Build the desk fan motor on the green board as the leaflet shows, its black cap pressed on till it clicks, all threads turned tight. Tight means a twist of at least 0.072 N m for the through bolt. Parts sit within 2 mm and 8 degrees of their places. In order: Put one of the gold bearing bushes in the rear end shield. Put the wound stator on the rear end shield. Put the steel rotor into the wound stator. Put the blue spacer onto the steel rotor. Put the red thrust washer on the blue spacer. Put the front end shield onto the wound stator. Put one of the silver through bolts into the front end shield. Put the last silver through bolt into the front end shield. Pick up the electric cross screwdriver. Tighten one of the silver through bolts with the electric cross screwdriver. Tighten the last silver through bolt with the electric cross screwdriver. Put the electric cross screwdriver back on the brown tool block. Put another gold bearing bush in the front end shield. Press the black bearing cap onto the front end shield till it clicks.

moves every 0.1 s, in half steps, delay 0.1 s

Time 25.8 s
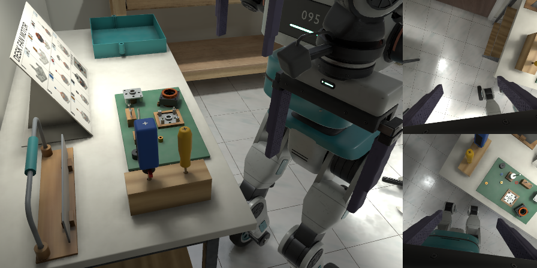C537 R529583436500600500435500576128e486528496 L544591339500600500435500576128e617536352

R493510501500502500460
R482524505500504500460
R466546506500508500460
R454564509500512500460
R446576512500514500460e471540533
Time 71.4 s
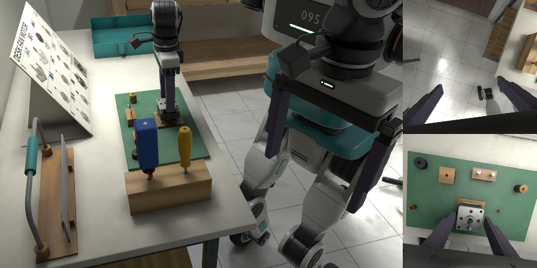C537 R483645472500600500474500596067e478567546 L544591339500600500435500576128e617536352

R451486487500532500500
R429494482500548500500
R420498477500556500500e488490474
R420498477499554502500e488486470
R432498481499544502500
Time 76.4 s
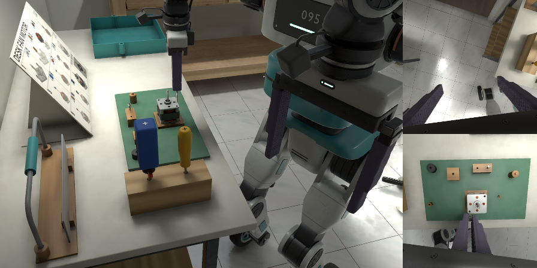C537 R490631468500600500490500599008e477562542 L544591339500600500435500576128e617535352

R500514500
hold
R500502500
hold
hold
R500508500
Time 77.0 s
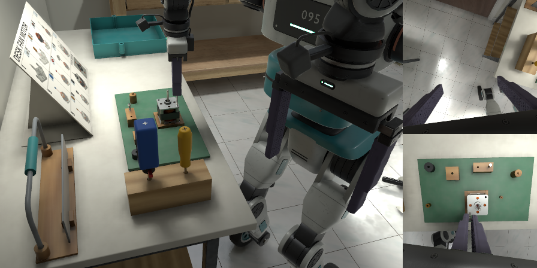C537 R490634468500600500490500599008e477563542 L544591339500600500435500576128e617535352

R500520500e499502502
R500534500e498504499
R500540500e497508496
R500536500
R500524500
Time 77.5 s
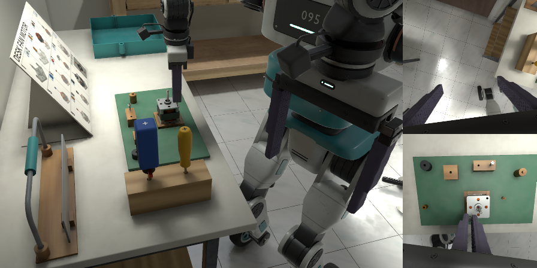C537 R490641469500600500490500599008e476564541 L544591339500600500435500576128e617536352

R500512500
hold
hold
R500500500500500500511
hold
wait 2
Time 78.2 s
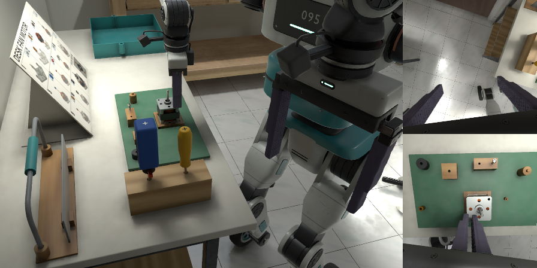C537 R490645468500600500490500599008e476565541 L544591339500600500435500576128e617536352

hold
hold
R500498500
R500488500
R500474500
R500458500
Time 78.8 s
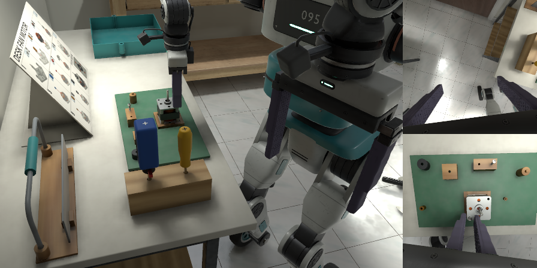C537 R490643469500600500490500599019e476565541 L544591339500600500435500576128e617536352

R496446500
R481456502501498498500
R464476505501496498500
R440496509500492500500
R419510512500488500500
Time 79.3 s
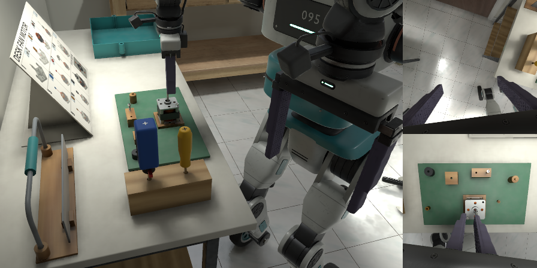C537 R485633469500600500487500599019e477563544 L544591339500600500435500576128e617536352

R411524515500486500500
R409534514500486500500e502506505
R416536513501488503500
R426532511501490503500
R447524508499492502500
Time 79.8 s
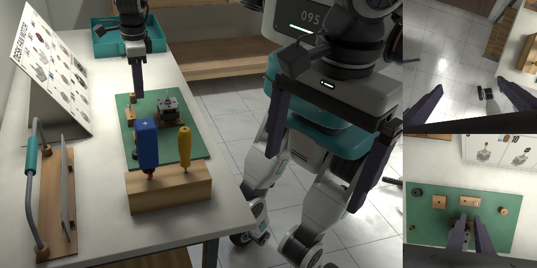C537 R461640473501600500475500597019e478566546 L544591339500600500435500576128e617536352

R467514504499496502500
R486506502
R496502500
hold
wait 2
R500510500
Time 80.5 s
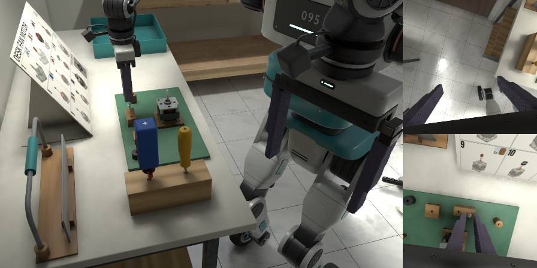C537 R455643474500600500473500596019e478567545 L544591339500600500435500576128e617536352

R500524500
R500530500
R500526500
R500514500
hold
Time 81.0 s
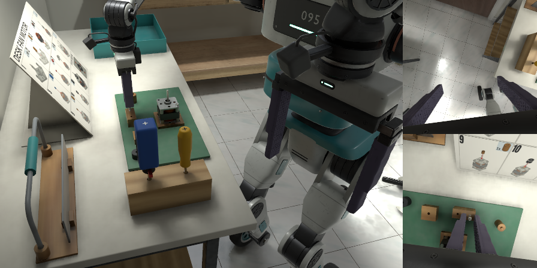C537 R455648474500600500473500596019e477568544 L544591339500600500435500576128e617536352

hold
hold
hold
R500500500500500500481
hold
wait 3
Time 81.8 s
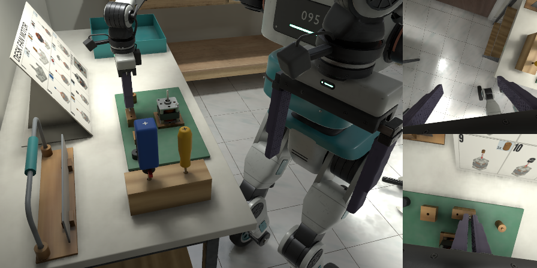C537 R455649474500600500473500596008e477568544 L544591339500600500435500576128e617536352

hold
R500496500
R501486498
R501466498
R502446501
R513436502500502500500
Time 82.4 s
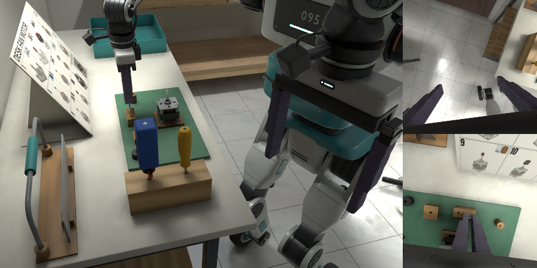C537 R455644474500600500473500596008e477567545 L544591339500600500435500576128e617536352

R530436503500506500500
R550444506500512500500
R569456509503516499500e511488519
R574468509501516498500e511488514
R564478506501514498500
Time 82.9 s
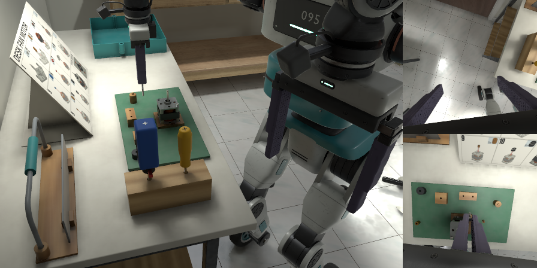C537 R467628475499600500482500598008e480565549 L544591339500600500435500576128e617536352

R547490505501512498500
R527504504
R513508502
R504506500501502498500
hold
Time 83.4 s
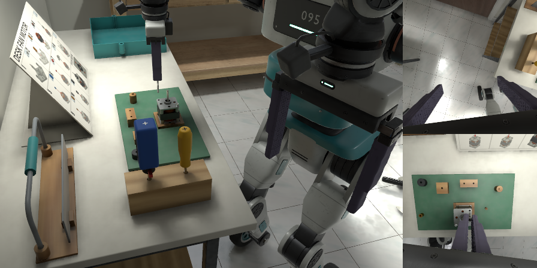C537 R476627476500600500489500599008e481564551 L544591339500600500435500576128e617536352

hold
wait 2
R500510500
R500518500
R500524500
R500524500497500501500
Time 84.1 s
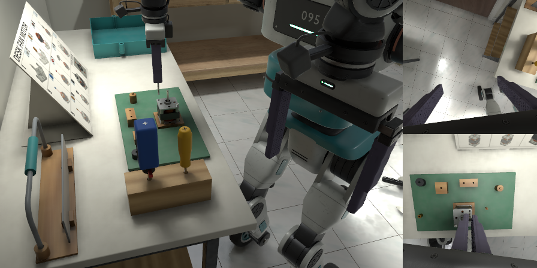C537 R476630476500600501490499599008e481565551 L544591339500600500435500576128e617536352

R500520500
R498514499
hold
R500502500
hold
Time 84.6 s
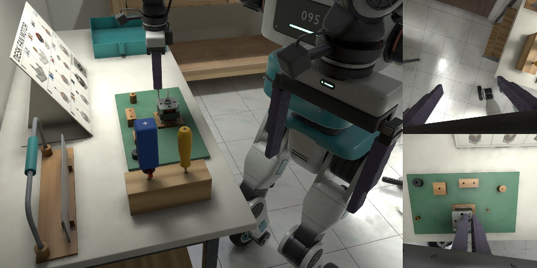C537 R476634476500600499490500599008e481566551 L544591339500600500435500576128e617536352

hold
R500508500
R500520500
R500534500
R500542500
R500536500
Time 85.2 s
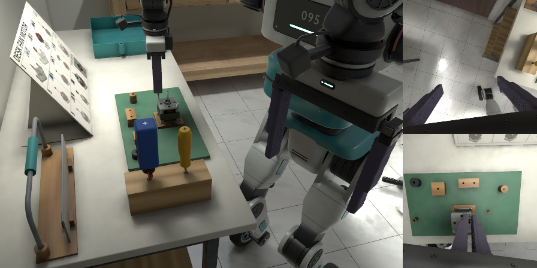C537 R476639476500600500490500599008e481567551 L544591339500600500435500576128e617536352

R500524500
R500512500
hold
hold
R502500501
